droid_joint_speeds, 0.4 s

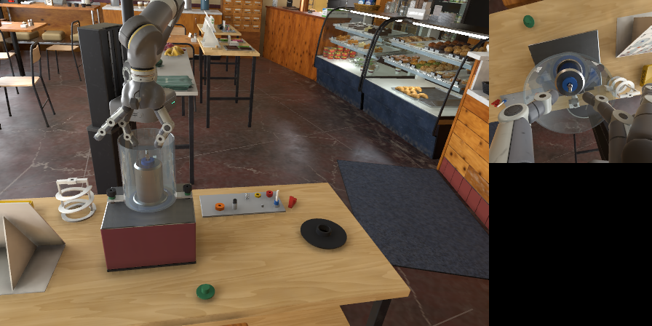R joints 32 39 -48 75 -1 94 64, 356 -547 363, -2 -1 -100, -99 -16 2, 44, tips 0 -35 176, 30 124 158, 0 33 178, -30 124 158. Torso joints 773. Base. Camera 800 -1384 787, -16 87 -47, 97 21 6

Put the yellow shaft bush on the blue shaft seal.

[0.04, -0.04, 0.00, -0.16, -0.13, 0.24, -0.07, 0.71, 0.000, 0.000, 0.000, 0.000, 0.003, -0.003, 0.000, 0.000, 0.000, 0.000, 0.000, 0.000, 0.000, 0.000, 0.000, 0.000]
